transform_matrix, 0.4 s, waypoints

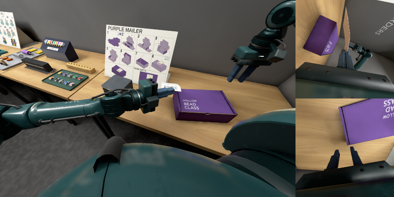R 328 -475 150, -1 -1 -100, 34 94 -1, 34. L 343 -181 144, 15 -98 -12, 19 -10 98, 0. Base. Head -16 48. Camera 105 -22 400, 65 -19 -74, -28 -96 0
right matrix: -0.939 0.344 -0.005 0.328 0.344 0.939 -0.010 -0.475 0.002 -0.011 -1.000 0.150; gripper: 0.034
left matrix: 0.971 0.186 0.149 0.343 0.169 -0.095 -0.981 -0.181 -0.168 0.978 -0.124 0.144; gripper: 0.000
base: 0.000 0.000 0.000
head: -0.286 0.830

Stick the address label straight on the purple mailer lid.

right matrix: -0.939 0.345 -0.006 0.328 0.345 0.939 -0.009 -0.475 0.002 -0.011 -1.000 0.150
left matrix: 0.949 0.194 0.247 0.277 0.266 -0.077 -0.961 -0.307 -0.168 0.978 -0.125 0.134
